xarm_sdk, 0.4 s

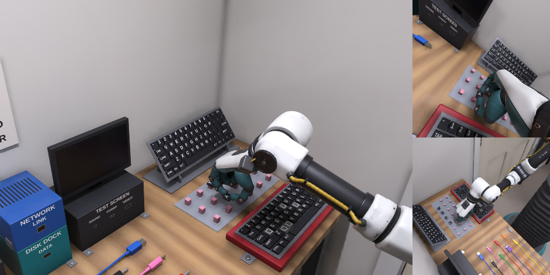R 510 -358 840, 1 -1 -100, 99 -10 1, 4, tips 18 32 107, 19 59 108, 6 44 67, -10 41 60, -22 41 54. Base. Camera 202 226 1360, 47 -73 -49, -82 -56 5
arm.set_servo_cartesian([510.0, -357.6, 840.5, 179.5, 0.3, 84.0])
arm.set_gripper_position(37)
arm.move_thumb(17.9, 32.3, 106.7)
arm.move_index(18.5, 59.3, 108.1)
arm.move_middle(6.0, 43.7, 66.5)
arm.move_ring(-10.0, 40.8, 59.7)
arm.move_little(-21.8, 40.5, 54.1)
base.move(0.0, 0.0, 0.0)

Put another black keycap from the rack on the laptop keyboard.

arm.set_servo_cartesian([425.9, -342.8, 836.0, 179.8, 0.0, 84.1])
arm.set_gripper_position(0)
arm.move_thumb(18.1, 35.5, 105.4)
arm.move_index(19.2, 55.3, 106.1)
arm.move_middle(6.0, 43.6, 67.0)
arm.move_ring(-10.2, 40.6, 60.0)
arm.move_little(-21.3, 39.9, 54.3)
base.move(0.0, 0.1, 0.0)
